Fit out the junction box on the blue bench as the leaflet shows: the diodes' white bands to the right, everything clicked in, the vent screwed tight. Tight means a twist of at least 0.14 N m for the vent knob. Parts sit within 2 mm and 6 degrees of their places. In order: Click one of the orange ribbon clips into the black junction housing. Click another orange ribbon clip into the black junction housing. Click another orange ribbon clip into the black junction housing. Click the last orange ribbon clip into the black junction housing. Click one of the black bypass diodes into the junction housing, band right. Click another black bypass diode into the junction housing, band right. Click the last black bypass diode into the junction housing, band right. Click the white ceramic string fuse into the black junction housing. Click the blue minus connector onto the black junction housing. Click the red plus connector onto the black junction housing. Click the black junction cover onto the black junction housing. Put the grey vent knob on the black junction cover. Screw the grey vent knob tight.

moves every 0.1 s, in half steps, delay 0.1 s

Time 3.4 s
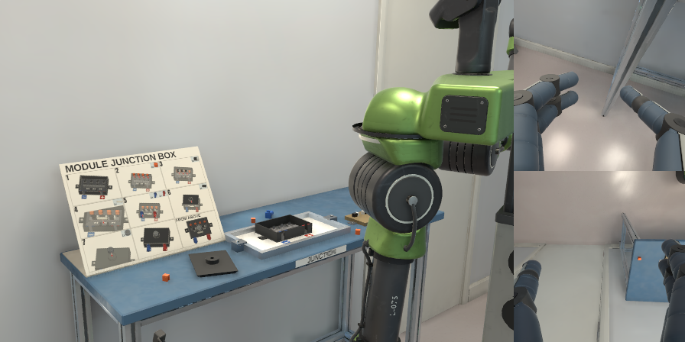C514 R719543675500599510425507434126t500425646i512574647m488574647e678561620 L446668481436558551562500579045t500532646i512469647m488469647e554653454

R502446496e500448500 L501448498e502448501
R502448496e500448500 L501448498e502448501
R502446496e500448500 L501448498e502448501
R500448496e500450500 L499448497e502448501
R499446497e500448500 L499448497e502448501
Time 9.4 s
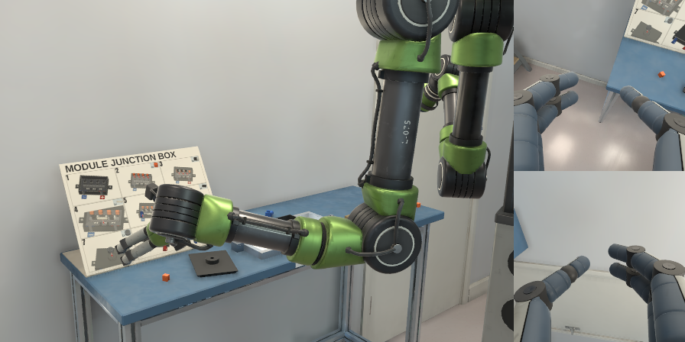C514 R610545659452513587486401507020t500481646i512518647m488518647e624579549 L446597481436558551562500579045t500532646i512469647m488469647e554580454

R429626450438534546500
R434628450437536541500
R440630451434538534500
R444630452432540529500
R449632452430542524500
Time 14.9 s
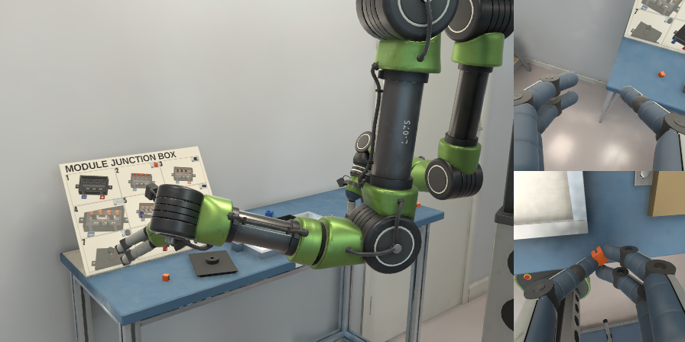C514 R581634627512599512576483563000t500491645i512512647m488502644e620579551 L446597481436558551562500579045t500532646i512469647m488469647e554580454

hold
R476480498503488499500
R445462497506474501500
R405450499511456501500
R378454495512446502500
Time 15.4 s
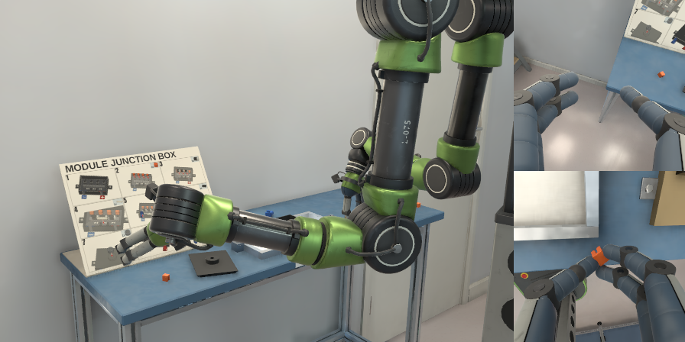C514 R576630627511598515570481569000t500491645i512512647m488502644e619579552 L446597481436558551562500579045t500532646i512469647m488469647e554580454

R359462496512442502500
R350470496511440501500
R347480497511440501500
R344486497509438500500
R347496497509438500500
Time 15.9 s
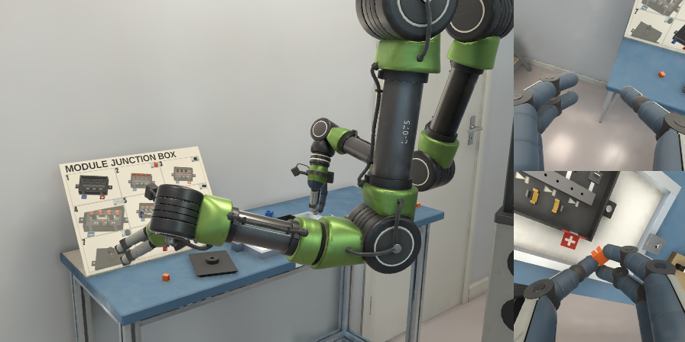C514 R544623627501596527535474590000t500491645i512512647m488502644e608577562 L446597481436558551562500579045t500532646i512469647m488469647e554580454

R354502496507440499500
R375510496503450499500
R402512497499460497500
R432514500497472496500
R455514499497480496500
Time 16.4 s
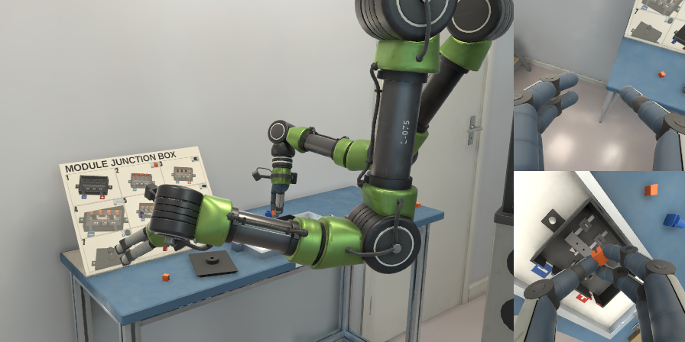C514 R516625626492596528498471596000t500491645i512512647m488502644e589568572 L446597481436558551562500579045t500532646i512469647m488469647e554580454

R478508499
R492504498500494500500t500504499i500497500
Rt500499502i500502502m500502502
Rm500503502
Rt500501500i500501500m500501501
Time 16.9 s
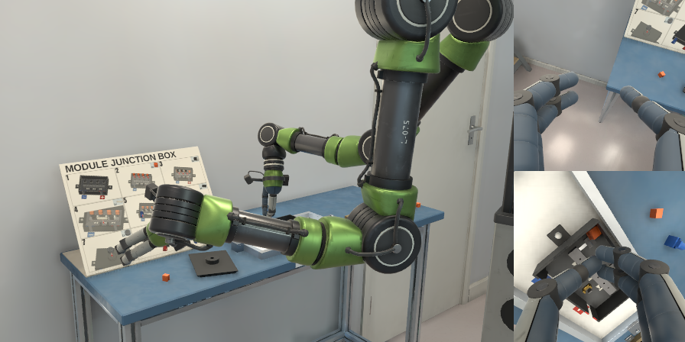C514 R512627626492596527490472596000t500493645i512505646m488505645e583565575 L446597481436558551562500579045t500532646i512469647m488469647e554580454

R502498501t500503498i500498499m500498499
R500498504t500496500i500505501m500505501
R495498509t500482501i500517501m500517501
R492500514t500474501i500525501m500526501
R490500518496502500500t500479500i500521500m500522500
R490500519494502499500t500488500m500513500
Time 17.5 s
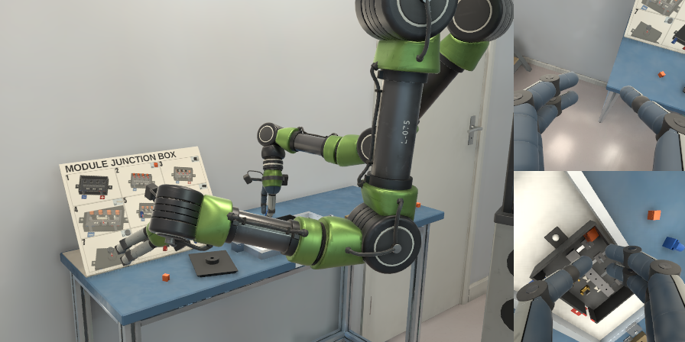C514 R511627627491596527490472596023t500479646i512519647m488519647e582564576 L446597481436558551562500579045t500532646i512469647m488469647e554580454

R489498521492502498500
R487498520494500499500
R487500520494500499500
R490504519494500499500
R490506519492502498500
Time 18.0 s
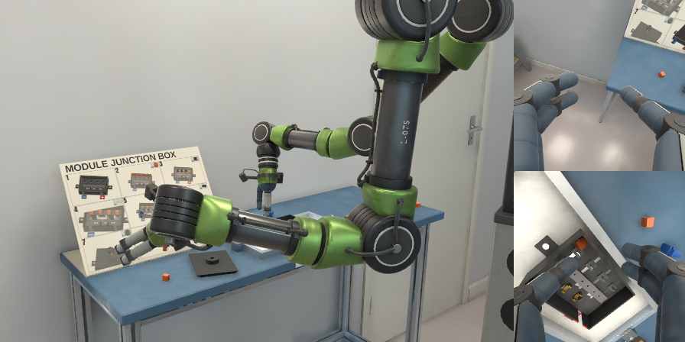C514 R508627631493597523491477597047t500467646i512532646m488532647e577558582 L446597481436558551562500579045t500532646i512469647m488469647e554580454

R492512514492502498500
R494516511491502500500
R500516504
R502514501496500500500
R503510499496500500500
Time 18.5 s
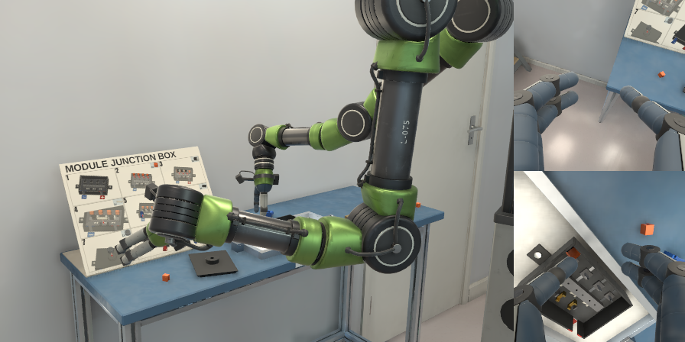C514 R506630635494598517492483598048t500467646i512532646m488532647e571550588 L446597481436558551562500579045t500532646i512469647m488469647e554580454

R503508499
R503504499
hold
hold
hold
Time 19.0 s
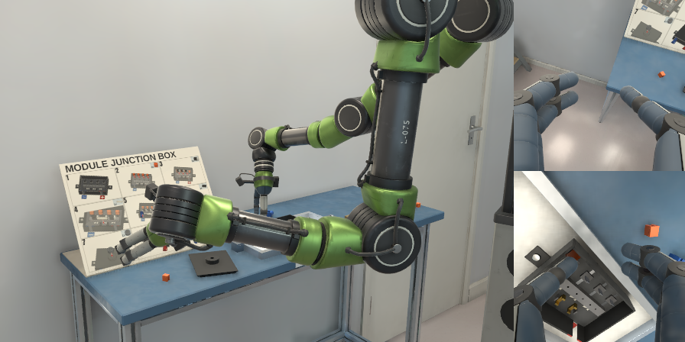C514 R506632635494599515492485598048t500467646i512532646m488532647e570547590 L446597481436558551562500579045t500532646i512469647m488469647e554580454

hold
hold
hold
R504498497
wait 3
R502500496
R502504496
R502506496
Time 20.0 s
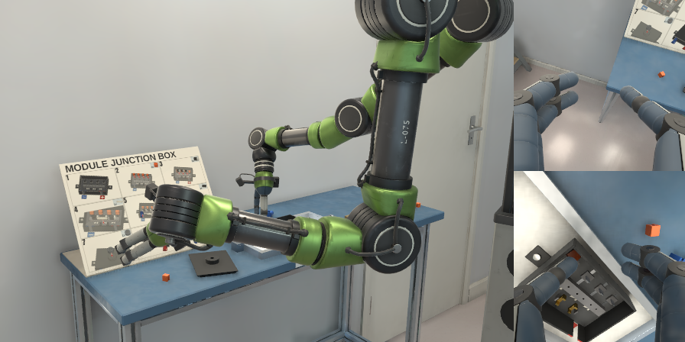C514 R506633634494599515492485598048t500467646i512532646m488532647e570548590 L446597481436558551562500579045t500532646i512469647m488469647e554580454

R503506499
hold
R503500499
hold
hold
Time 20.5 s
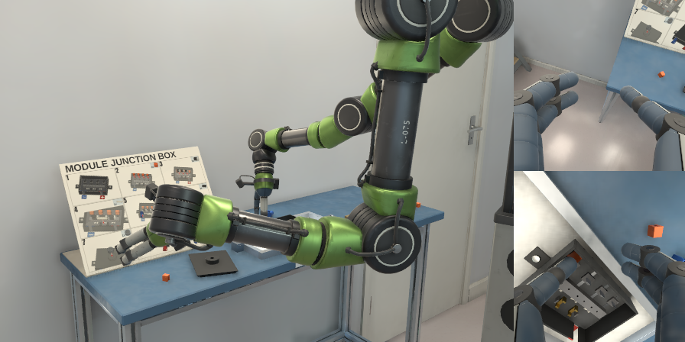C514 R506634634494599515492485598048t500466646i512532646m488532647e569547590 L446597481436558551562500579045t500532646i512469647m488469647e554580454

R504500500
R508500502
R510498503t500501500
R511498506
R511498506
R511498506
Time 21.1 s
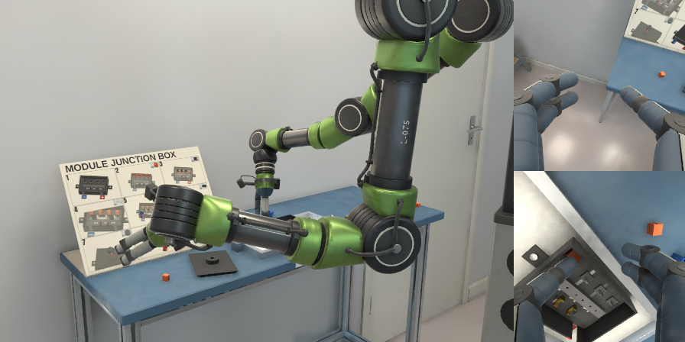C514 R507634635494599515492485598048t500467646i512532646m488532647e570548590 L446597481436558551562500579045t500532646i512469647m488469647e554580454

R511498506
R509498505
R509498505
R509498505t500502500
R511498506
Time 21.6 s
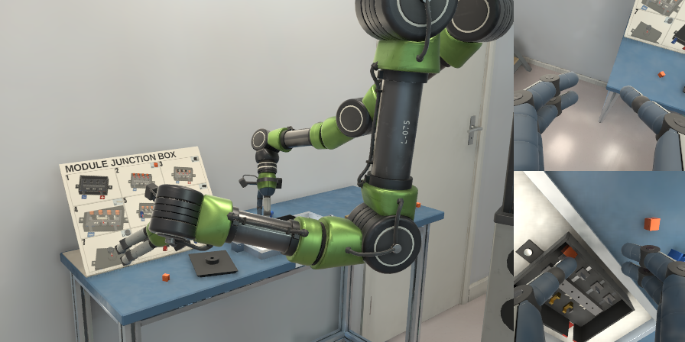C514 R508634636494599515492485599048t500466646i512532646m488532647e571548590 L446597481436558551562500579045t500532646i512469647m488469647e554580454

R511498506
hold
hold
Rt500502499
hold
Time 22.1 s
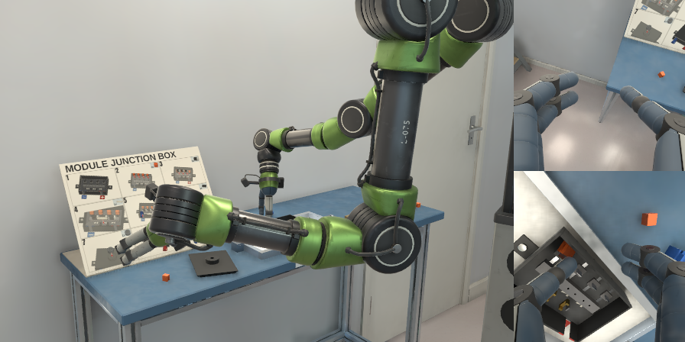C514 R510634637494599515492485598048t500466646i512532646m488532647e572549591 L446597481436558551562500578045t500532646i512469647m488469647e554580454

Rt500502499
Rt500502500
hold
Rt500501500
hold
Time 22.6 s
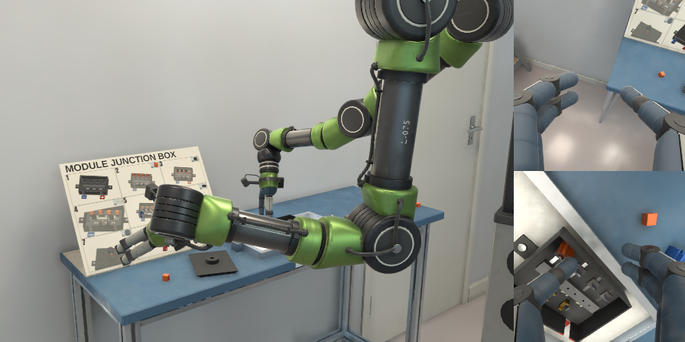C514 R510634637494599515492485598047t500468645i512532646m488532647e572549591 L446597481436558551562500578045t500532646i512469647m488469647e554580454

R503500499
R504500500
R504502500t500500501
R506502501
R506502501
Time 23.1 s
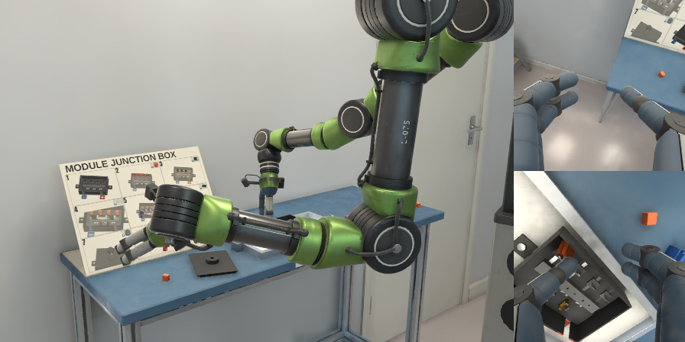C514 R510634637494599515492485598047t500467645i512532646m488532647e572549591 L446597481436558551562500578045t500532646i512469647m488469647e554580454

R506502501
R506504501
R508504502t500499500
R508502502
R508502502
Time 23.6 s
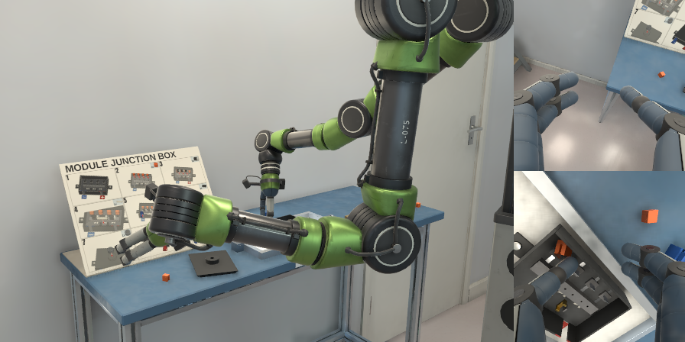C514 R511635638494599515492485598047t500467646i512532646m488532647e572549591 L446597481436558551562500579045t500532646i512469647m488469647e554580454

R506502501
R506504501
hold
R506502501
R506500501
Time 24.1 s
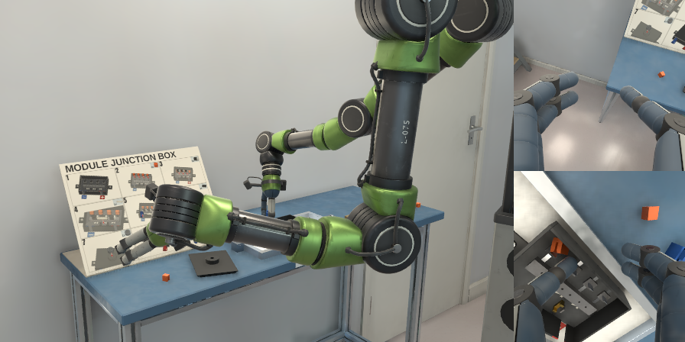C514 R512636639494599515492485598048t500467646i512532646m488532647e572548592 L446597481436558551562500579045t500532646i512469647m488469647e554580454

R506496501
R504488500
R504480497
R502474496
R498470495
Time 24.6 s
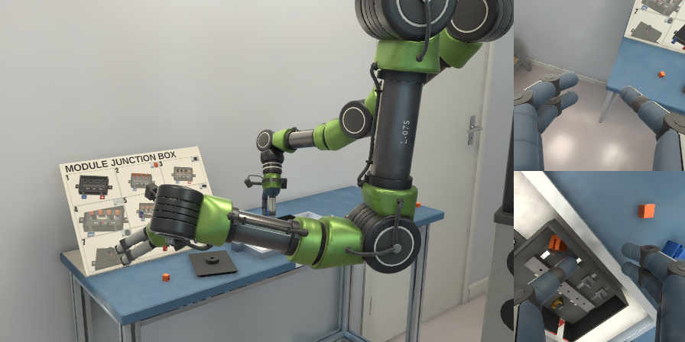C514 R512634639494599515492485598048t500467646i512532646m488532647e573549591 L446597481436558551562500578045t500532646i512469647m488469647e554580454

R497474496
R497482496
hold
hold
hold
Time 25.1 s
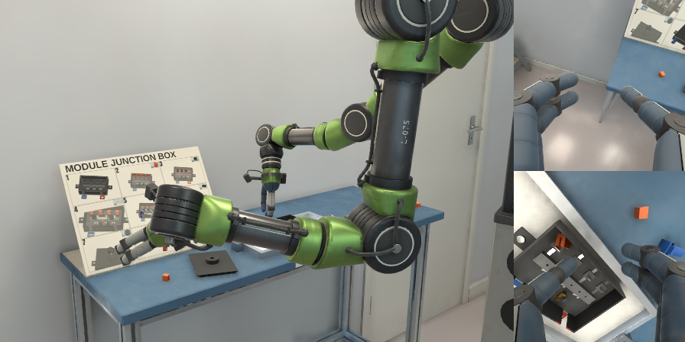C514 R511631638494599515492485598048t500467646i512532646m488532647e574551590 L446597481436558551562500579045t500532646i512469647m488469647e554580454

R502496492500502500500t500506499i500495500m500495500
R501492485498506499500t500513499i500488500m500488500
R500492479496526498500t500513500i500488500m500488500
R501494482494546499500t500511500i500488500m500488500
R500496484491562500500t500504499i500497499m500496499
R500496487489570499500t500516494i500488496m500487496
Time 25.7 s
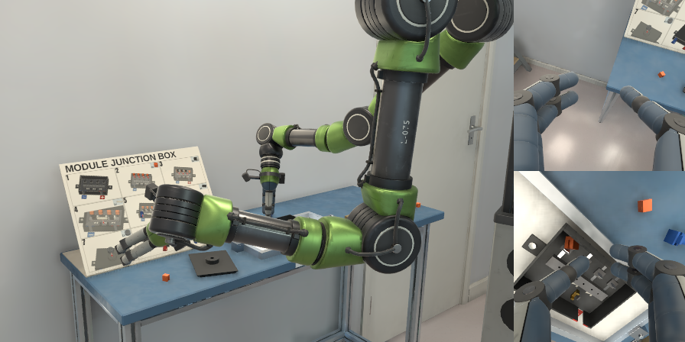C514 R511630636498599513509487599020t500481645i512518647m488518647e575553588 L446597481436558551562500578045t500532646i512469647m488469647e554580454

R500496487488572501500t500503499i500498499m500497499
R499496486488572501500t500511496i500490498m500490497
R499498486489572503500t500494503i500502502m500503502
R500498484491572504500t500502500i500499500m500498500
R501500485490572506500t500493503i500504502m500505502
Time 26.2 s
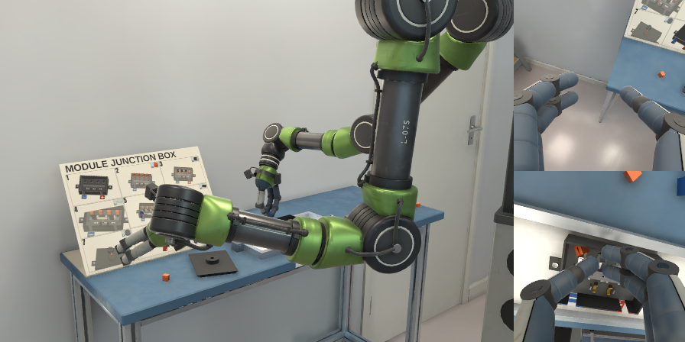C514 R511629633503600505558495581005t500489643i512512645m488511645e580558585 L446597481436558551562500578045t500532646i512469647m488469647e554580454

R501498485492572507500
R500500487491572509500
R500500487493570508500
R500502487493566508500
R502502488495556509500
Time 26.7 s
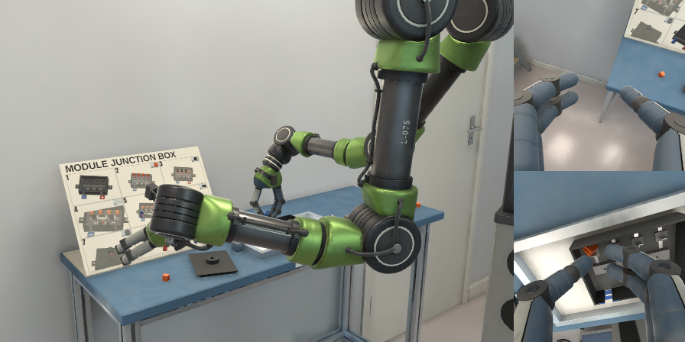C514 R510629630499600498592502540013t500484645i512514646m488515646e588565578 L446597481436558551562500578045t500532646i512469647m488469647e554580454

R503508490497538505500
R503514495
R501518498
R501518498
R503516499
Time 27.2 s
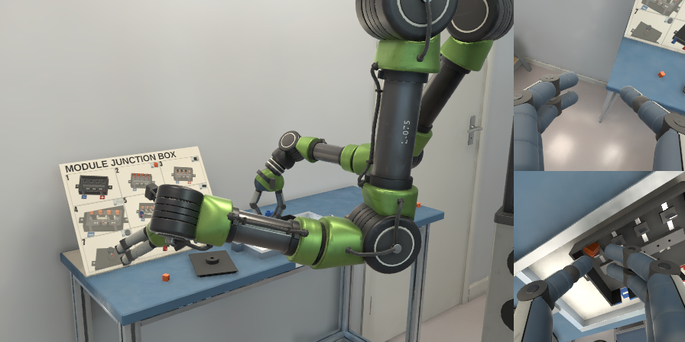C514 R510632628495600496598505519013t500484645i512514646m488515646e592569574 L446597481436558551562500579045t500532646i512469647m488469647e554580454

R504512500
R505506503
R507504504
R507500504
R508500502
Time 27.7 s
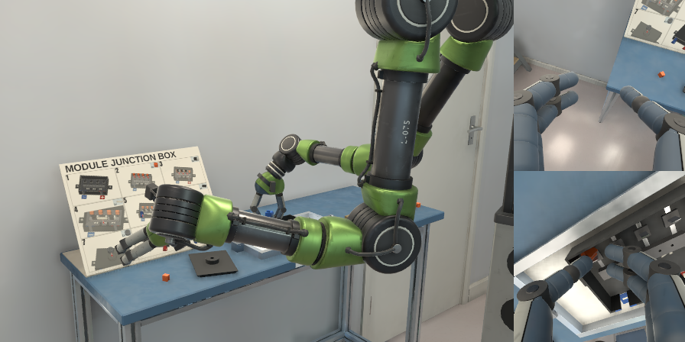C514 R511634629495600496598505519013t500484645i512514646m488515646e592569574 L446597481436558551562500578045t500532646i512469647m488469647e554580454

R508500502
R507500504
R509500505
hold
R506496501
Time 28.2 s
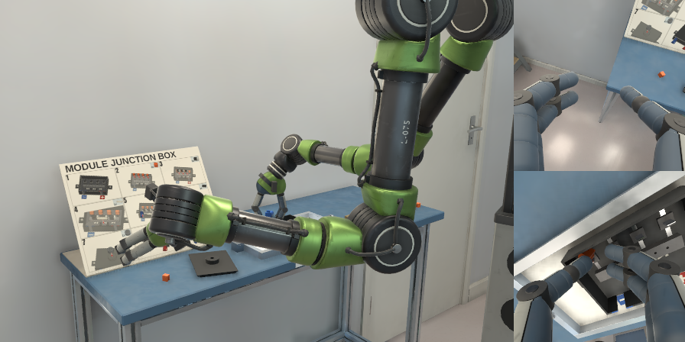C514 R512634630495600496598505519014t500484645i512514646m488515646e592569574 L446597481436558551562500579045t500532646i512469647m488469647e554580454

R501494498499500502500
R497494496493500512500
R494496494486500522500
R494500494480500528500
R494502494479500527500
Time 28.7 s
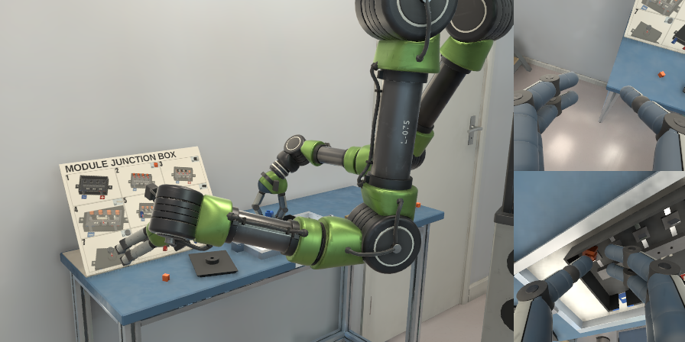C514 R511634629488599491597514519014t500484645i512514646m488515646e594569575 L446597481436558551562500578045t500532646i512469647m488469647e554580454

R497502496485500519500
R499502497492500511500
hold
hold
R501498498
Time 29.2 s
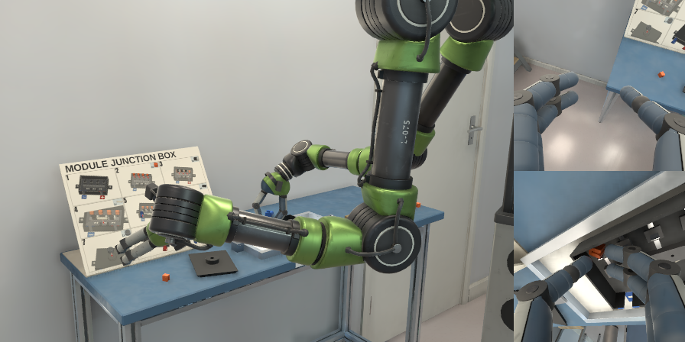C514 R510634628477596483595526517014t500484645i512514646m488515646e595569576 L446597481436558551562500578045t500532646i512469647m488469647e554580454

R501498498502498501500
R501498498507488499500
R504498497513476500500
R504496497518466501500
R504496497519464499500
R504496497521462500500
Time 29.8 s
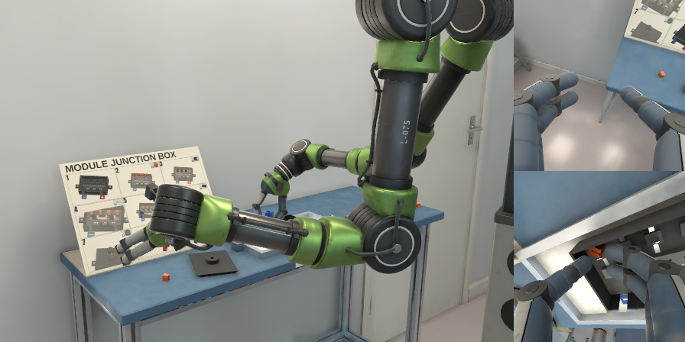C514 R510634628478597487592525529014t500484645i512514646m488515646e595569577 L446597481436558551562500579045t500532646i512469647m488469647e554580454

R504498497521464500500
R504498497521462500500
R504498497518466501500
R504502497512474499500
R504506497
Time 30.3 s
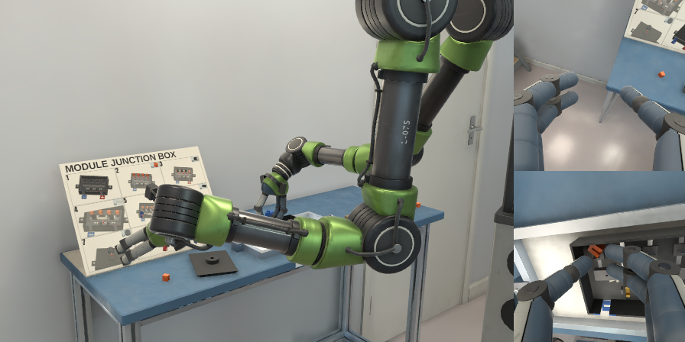C514 R511634628481598496580518557014t500484645i512514646m488515646e593568577 L446597481436558551562500579045t500532646i512469647m488469647e554580454

R501508498503496499500
R501508498
R501506498
R503506499
hold
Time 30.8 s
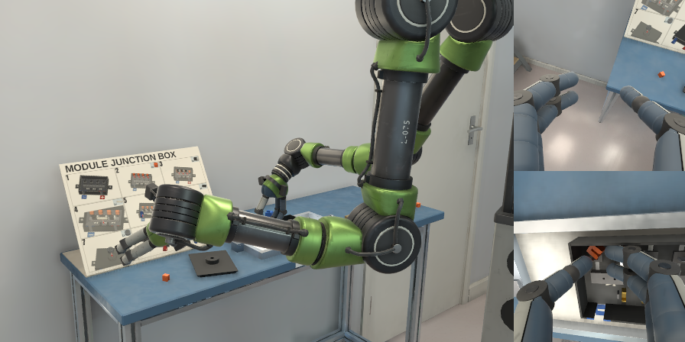C514 R511636628481598498577516562014t500484645i512514646m488515646e592568577 L446597481436558551562500579045t500532646i512469647m488469647e554580454

hold
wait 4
R500498500
hold
hold
R501498498
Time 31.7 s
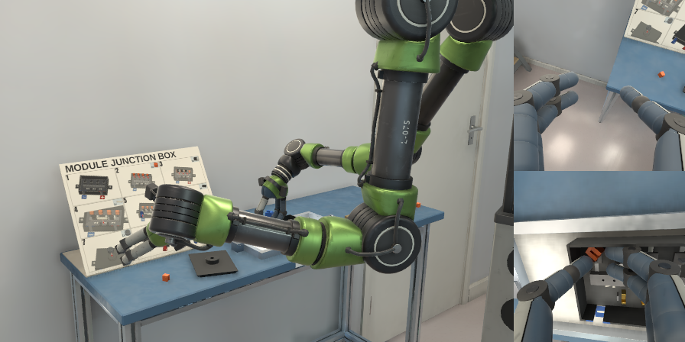C514 R511636628481598498577516562013t500484645i512514646m488515646e592567578 L446597481436558551562500578045t500532646i512469647m488469647e554580454

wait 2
Rt500504500i500495500m500496500
hold
Rt500504500i500495500m500496500
Rt500504500i500498500m500495500
Rt500499500i500500499
Rt500499500i500500499m500495500
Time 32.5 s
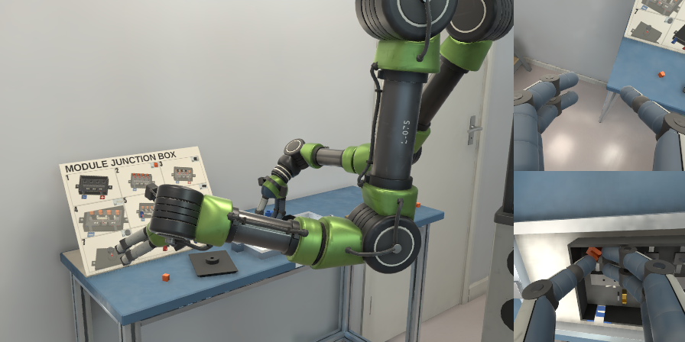C514 R511636628481598498577516562005t500488646i512511647m488509647e592567578 L446597481436558551562500579045t500532646i512469647m488469647e554580454

Rt500501500i500499500m500498500
Rt500505498i500496499m500499499
hold
R503496499t500504499
R504494497
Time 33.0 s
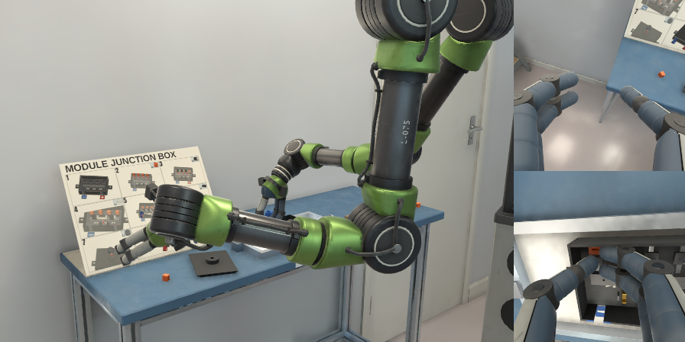C514 R511636628481598498577516562000t500490644i512508646m488506646e592567578 L446597481436558551562500579045t500532646i512469647m488469647e554580454

R504490497
R504486497t500502499i500499500m500499500
R504480497t500502499i500498500m500498500
R504476497t500502499
R502472496t500502501i500497501m500498501
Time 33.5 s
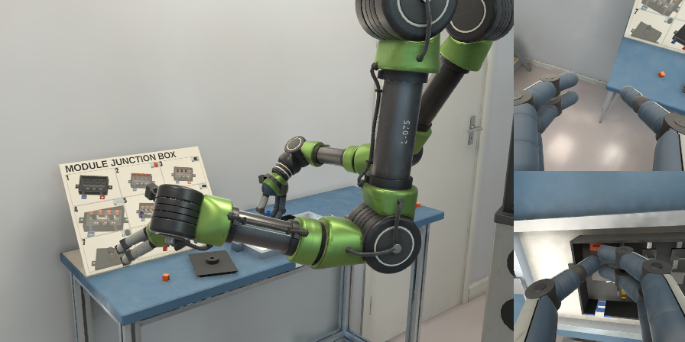C514 R511634628481598498577516562000t500493644i512507646m488505646e593568577 L446597481436558551562500578045t500532646i512469647m488469647e554580454

R501472498t500501502m500499501
R501474498t500500501i500501500m500501500
R502478501t500502499i500497499m500497499
Rt500505497i500495498m500495498
Rt500504498
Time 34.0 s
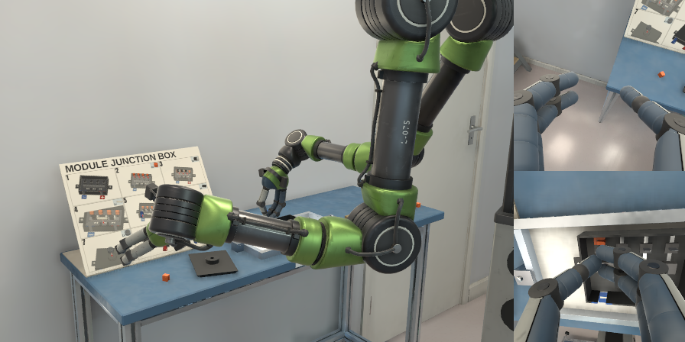C514 R511629628482598498577516562000t500494645i512505646m488504646e593568576 L446597481436558551562500578045t500532646i512469647m488469647e554580454

R501498498t500501500i500498500m500498500
R503498499t500497501i500502500m500502500
Rt500498500
Rt500498500i500502500m500502500
Rt500498500i500502500m500502500
Rt500498500i500502500m500502500
Rt500498500i500502500m500502500
Rt500498500i500502500m500502500
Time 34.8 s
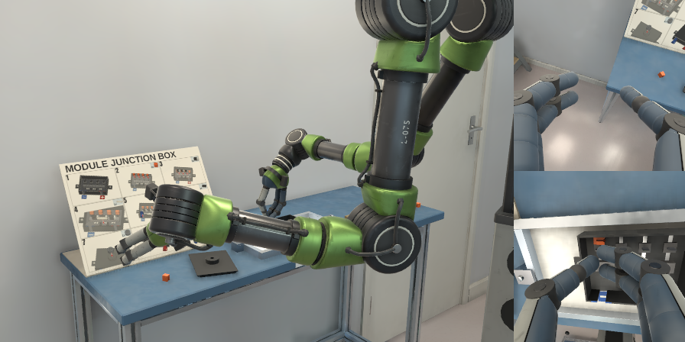C514 R511628628481598498577516562000t500491645i512507646m488507646e593568576 L446597481436558551562500579045t500532646i512469647m488469647e554580454

Rt500498500i500502500m500502500
Rt500497500i500502500m500502500
Ri500502500m500502500
Rt500497500i500502500m500502500
Rt500497500i500502500m500502500
Rt500496501i500502500m500502500
Rt500496501i500502500m500502500
Rt500496501i500503500m500504500
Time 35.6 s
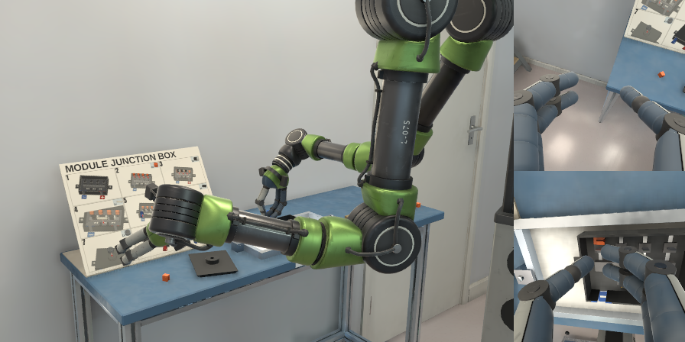C514 R511628628481598498577516562009t500485645i512511646m488511646e593568576 L446597481436558551562500579045t500532646i512469647m488469647e554580454

R499500502i500503500
R497502505t500499500i500504500m500504500
R494504511506496501500i500504500m500505500
R493506512512492504500i500504501
R494510511519486506500i500505501
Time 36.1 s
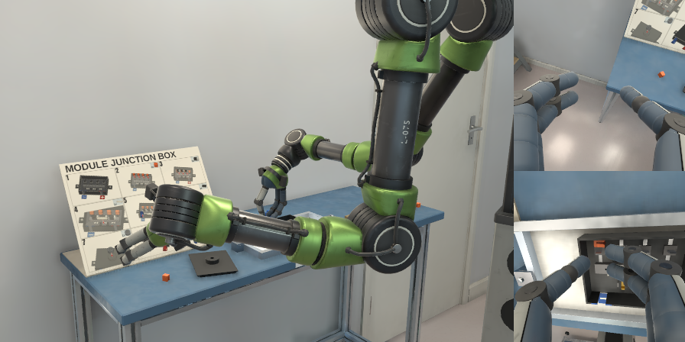C514 R510629629481598498577516562017t500481646i512515646m488516646e593568577 L446597481436558551562500579045t500532646i512469647m488469647e554580454

R495512509525482509500i500505501
R498516504529480509500i500504500
R499518502530480512500i500504500
R501518498528482511500i500504500
R503516499524484511500i500505500
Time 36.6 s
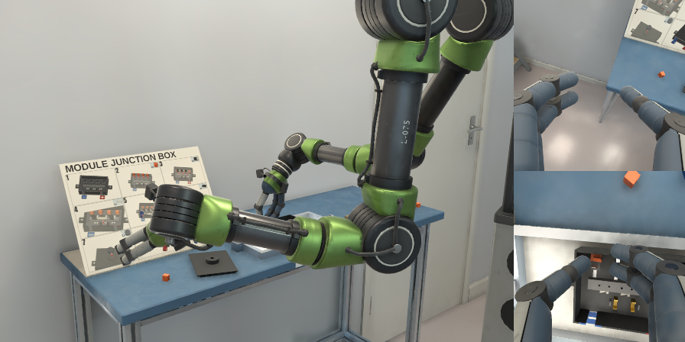C514 R509632631475596513568508573021t500481646i512521647m488518646e594569574 L446597481436558551562500579045t500532646i512469647m488469647e554580454

R503512499519486508500i500505500
R504510497512490507500i500505500
R501504498507494504500i500505500
Ri500505500
R501500498502498501500i500505500
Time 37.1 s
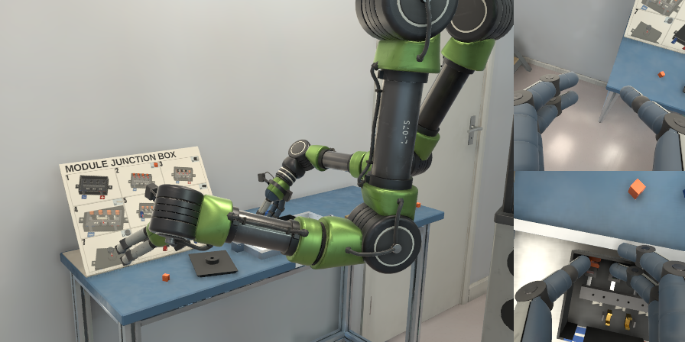C514 R509635631468592522560502580025t500481646i512529647m488518646e597572571 L446597481436558551562500579045t500532646i512469647m488469647e554580454

Ri500505500
Ri500505500
R503498499i500505500
R502500501t500499500i500505500
R502502501
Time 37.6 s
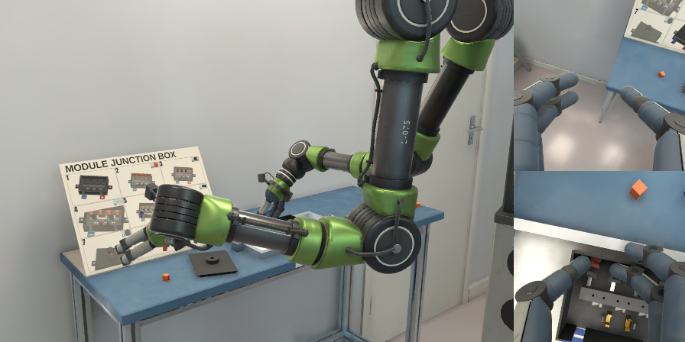C514 R509635631467592523559501581028t500482646i512536647m488518646e597572571 L446597481436558551562500578045t500532646i512469647m488469647e554580454

R504504502
R504506500
R506504501
R505502503
R509500505t500499500
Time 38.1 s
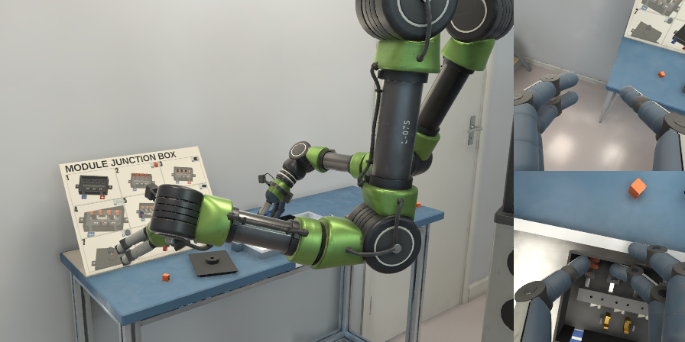C514 R509636631467592523559501581030t500481646i512539647m488518646e597572571 L446597481436558551562500578045t500532646i512469647m488469647e554580454

R511500506
R512500507t500500499
R512500507t500501499
R512498507
R512498507t500501500
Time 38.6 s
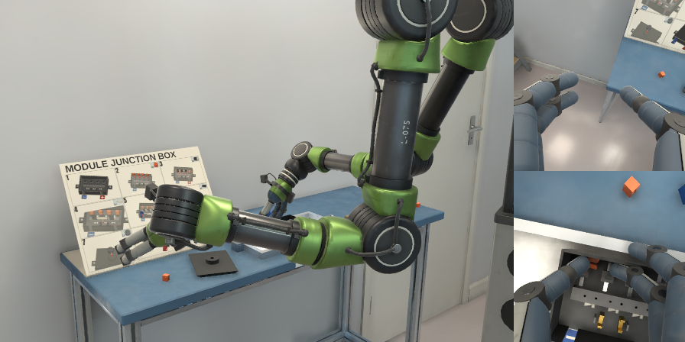C514 R511636633467592523559501581031t500481645i512539647m488518646e598572571 L446597481436558551562500579045t500532646i512469647m488469647e554580454

R512498507t500501501
R512498507t500500501
R512498507
R512500507
R512500507t500499500
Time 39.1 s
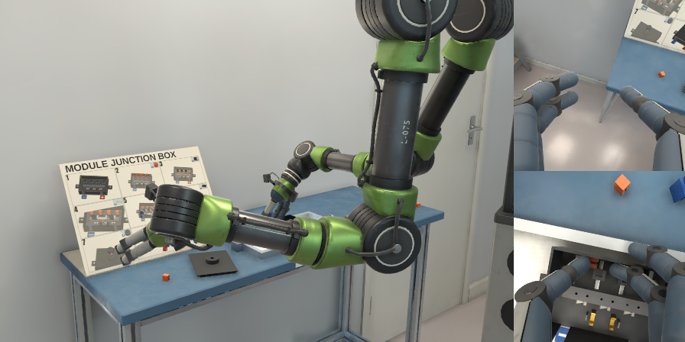C514 R513636634467592523559501581030t500481646i512539647m488518646e599572572 L446597481436558551562500578045t500532646i512469647m488469647e554580454

R511500506
R511500506
R509500505
Rt500501499
Rt500502499
